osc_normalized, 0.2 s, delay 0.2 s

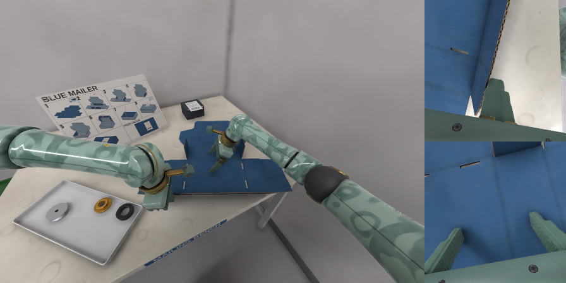R 585 -1 18, -1 48 -88, 100 3 0, 99. L 387 131 66, 14 -7 -99, -99 -4 -14, 0. Base. Head 0 42. Camera 173 0 497, 74 0 -67, 0 -100 0

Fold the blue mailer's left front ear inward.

[0.000, 0.000, 0.000, 0.000, 0.000, 0.000, -0.80, 0.201, -0.005, -0.005, -0.029, 0.020, -0.002, 1.00, 0.000, 0.000, 0.000, 0.000, 0.000]
